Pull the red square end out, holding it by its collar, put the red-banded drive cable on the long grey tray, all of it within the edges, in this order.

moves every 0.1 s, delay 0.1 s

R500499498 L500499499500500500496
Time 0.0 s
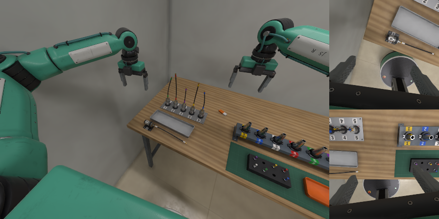C544 R590581362500600500595500468110e631538279 L463590381500600500595500468110e385547332

L506505502503501499500
L516513507508501496489
L524521512512502495500
L529526514515503494488
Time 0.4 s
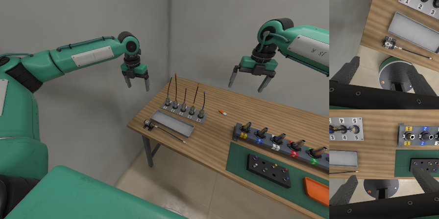C544 R590581362500600499595500468110e631538279 L468594384504600508594499467095e385548333

R501500499 L532528514516503493500
L534529515517503492488
L534529515517503492500e511514508
L534528514517503492488
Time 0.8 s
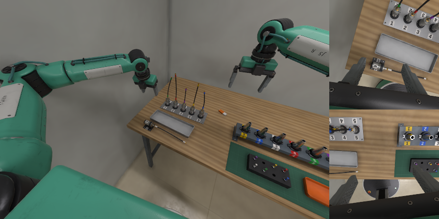C544 R590581362500600499595500468110e630538279 L482607391514594531593498462071e388554335

L533527514517503492500
L532527514517502492488
L532526515517502492500
L530524515517503492497
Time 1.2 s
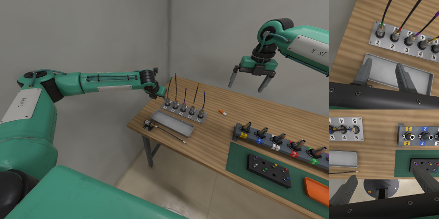C544 R590581362500600499595500468110e630538279 L497620397526581552591498458047e394562339

L528523516517503492500
L527521516517503492500
L524519515517503493500e516529503
L520516515516502493500e515529501
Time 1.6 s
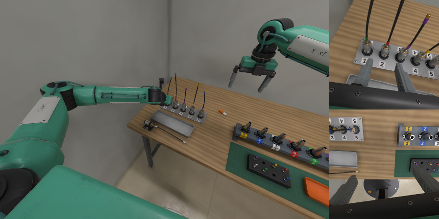C544 R590581362500600499595500468110e630538279 L509630405538562568588499453044e400574341

L517514516512502495500e515525501
L514513516e518517503
L510509512502500499500e516509504
L504503505
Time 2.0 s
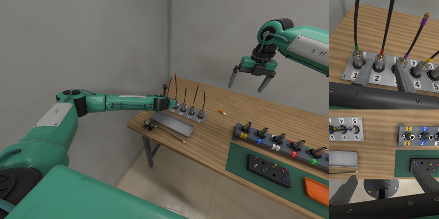C544 R590581362500600499595500468110e630538279 L516637412542551575587500451044e407584342

hold
hold
hold
hold
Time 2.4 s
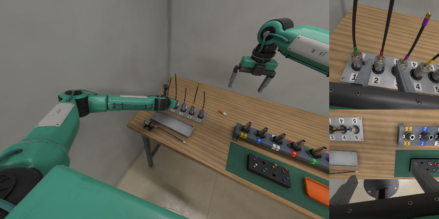C544 R590581362500600499595500468110e630538279 L517637413542550575587500451044e408585342

R500499499
hold
L500498498
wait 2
L500500501500500500497
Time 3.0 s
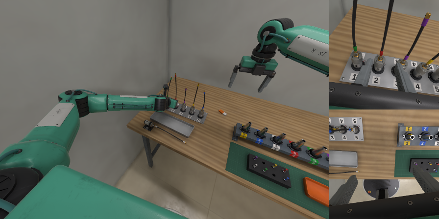C544 R590581362500600499595500468110e630538279 L517637412542550575587500451044e408585342

L502503508500500500497
L504507516500500500491
L507510519
L508510518500500500494
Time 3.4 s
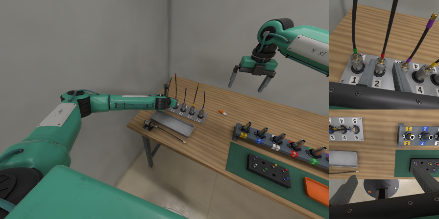C544 R590581362500600499595500468110e630538279 L518639417542550575587500451034e411585343

L508508516
L506506512501500499496
L505505509
L503504506500500500500e511500503
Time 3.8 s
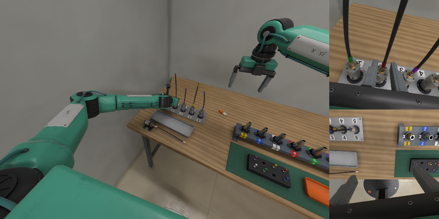C544 R590581362500600499595500468110e630538279 L521643424543550575587500451024e417588344

L502501502
hold
hold
L500499499500500500476
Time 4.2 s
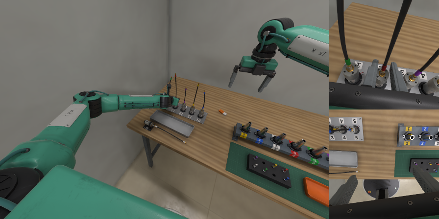C544 R590581362500600499595500468110e630538279 L522645426543550575587500451024e419588344

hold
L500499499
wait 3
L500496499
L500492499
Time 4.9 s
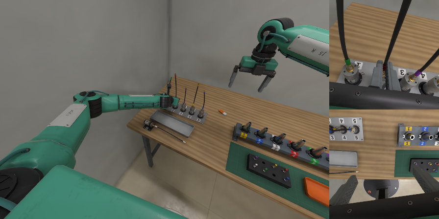C544 R590581362500600499595500468110e630538279 L522645426543550575587500451007e419588345

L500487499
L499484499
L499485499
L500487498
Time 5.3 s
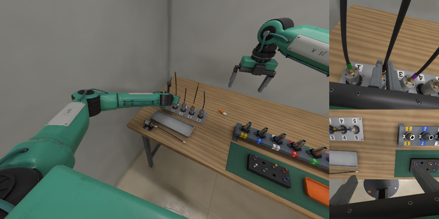C544 R590581362500600499595500468110e630538279 L522640426543550575587500451008e418586345

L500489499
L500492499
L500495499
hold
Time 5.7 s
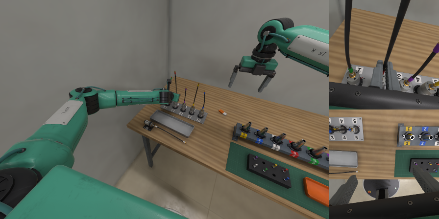C544 R590581362500600499595500468110e630538279 L522636426543550575587500451007e417583345

hold
hold
L500500499
L500502499
L500505499
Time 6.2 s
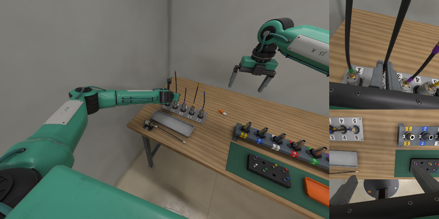C544 R590581362500600499595500468110e630538279 L522636426543550575587500451007e418583345

L500506499e506503501
L500507499e506502501
L500506499
L500505499
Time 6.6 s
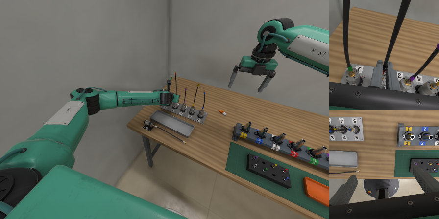C544 R590581362500600499595500468110e630538279 L522639426543550575587500451007e418584345

L499505499500500500511
hold
L500499499
hold
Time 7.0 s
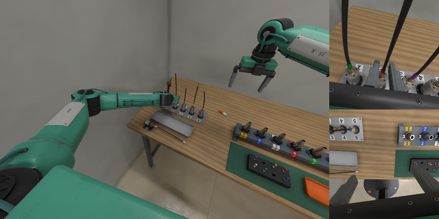C544 R590581362500600499595500468110e630538279 L522641426543550576587500451018e418586345

L500499498
L500504499
L500508499
L500508499
